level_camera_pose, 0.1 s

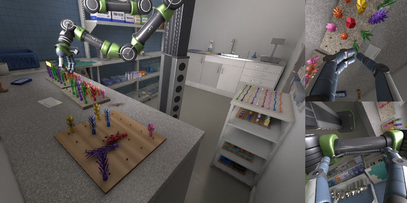R -243 -226 1255, 0 100 0, -91 0 -42, 126, tips 0 -75 146, 12 74 147, -12 74 147. L -475 242 819, 0 100 0, -21 0 -98, 2, tips 0 9 146, 12 -10 147, -12 -9 147. Base. Camera 1324, 3 45 89, 100 -6 0
R439444564500600500409500458126t500500500i500500500m500500500 L381560455500600500479500402002t500500500i500500500m500500500 B500500500

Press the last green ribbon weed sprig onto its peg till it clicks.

R439443564 L381562455500600500479500402000t500496500i500504500m500504500
